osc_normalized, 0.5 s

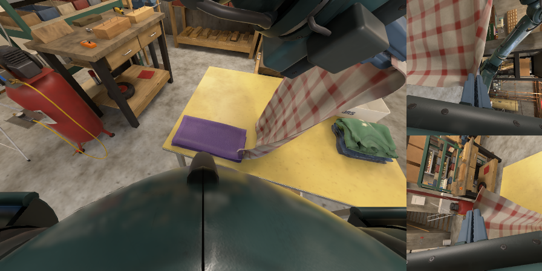R 517 -297 1321, 65 63 -41, 15 -64 -75, 2. L 256 -196 1258, 8 -93 -37, -39 -37 84, 3. Base. Head 0 54. Camera 102 0 1324, 58 0 -81, 0 -100 0

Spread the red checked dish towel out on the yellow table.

[-0.022, -0.036, -0.025, -0.043, -0.012, -0.012, 1.00, -0.029, -0.058, -0.018, 0.014, -0.001, 0.002, 0.92, 0.000, 0.000, 0.000, 0.000, 0.000]
